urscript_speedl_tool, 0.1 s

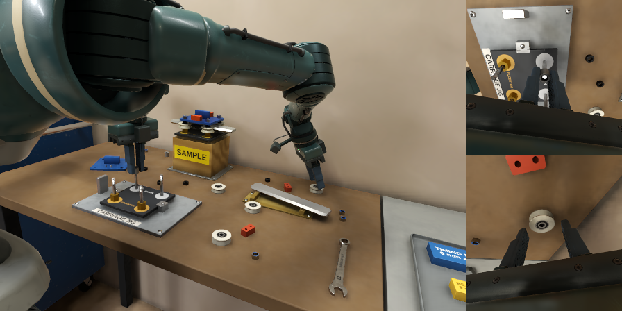R 261 332 805, 39 92 4, -10 0 100, 51. L -230 285 710, 0 100 0, 63 0 77, 15. Base. Camera 365, 2 32 95, 100 -6 0

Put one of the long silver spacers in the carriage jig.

speedl(in_tool([0.000, 0.000, 0.000, 0.00, 0.00, 0.00]), a=5) # right
rq_move(137) # right
speedl(in_tool([0.000, 0.000, 0.016, 0.00, 0.00, 0.00]), a=5) # left
rq_move(255) # left
set_base([0.000, 0.000, 0.00])
